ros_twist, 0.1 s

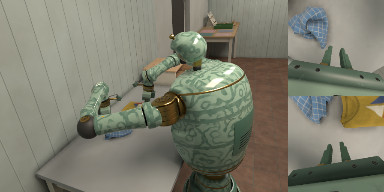R 459 13 919, 14 12 -98, 60 -80 -1, 23. L 491 264 918, -5 -7 -100, -82 58 0, 23. Base. Camera -412 792 1558, 67 -60 -43, -69 -71 -9

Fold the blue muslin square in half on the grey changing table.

right_twist: {linear: {x: 0.000, y: 0.000, z: 0.000}, angular: {x: 0.00, y: 0.00, z: 0.00}}
right_gripper: {position: 0.023}
left_twist: {linear: {x: 0.060, y: 0.026, z: -0.048}, angular: {x: -0.28, y: 0.13, z: 0.18}}
left_gripper: {position: 0.026}
cmd_vel: {linear: {x: 0.000, y: 0.000}, angular: {z: 0.00}}
